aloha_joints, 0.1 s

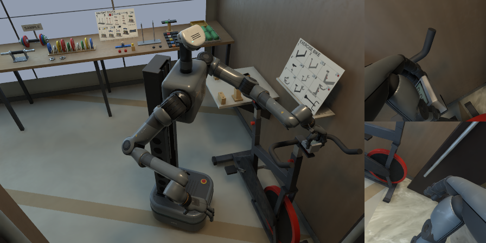R joints -43 26 40 128 71 -73 -40, 266 -501 893, 0 0 -100, 96 29 0, 96, tips 17 -13 122, 29 106 123, 6 107 125, -18 107 121. L joints 74 7 -55 51 29 -81 87, 745 -43 1036, 6 -14 -99, -86 -50 2, 47, tips 18 -11 124, 26 -74 125, 6 -74 124, -15 -73 121. Torso joints 708. Base. Camera 420 -1100 2011, -25 70 -66, 95 32 -3
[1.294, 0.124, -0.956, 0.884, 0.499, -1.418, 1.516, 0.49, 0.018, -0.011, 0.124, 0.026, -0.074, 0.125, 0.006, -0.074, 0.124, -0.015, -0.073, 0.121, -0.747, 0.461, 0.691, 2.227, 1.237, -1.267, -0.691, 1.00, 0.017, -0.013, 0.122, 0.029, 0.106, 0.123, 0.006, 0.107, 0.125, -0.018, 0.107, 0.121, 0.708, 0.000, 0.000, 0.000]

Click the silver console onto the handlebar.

[1.279, 0.109, -0.967, 0.861, 0.486, -1.390, 1.526, 0.34, 0.025, -0.067, 0.102, 0.023, -0.039, 0.112, 0.006, -0.055, 0.118, -0.014, -0.066, 0.119, -0.747, 0.461, 0.691, 2.227, 1.237, -1.267, -0.691, 1.00, 0.017, -0.013, 0.122, 0.029, 0.106, 0.124, 0.006, 0.107, 0.125, -0.018, 0.107, 0.121, 0.708, 0.000, 0.000, 0.000]
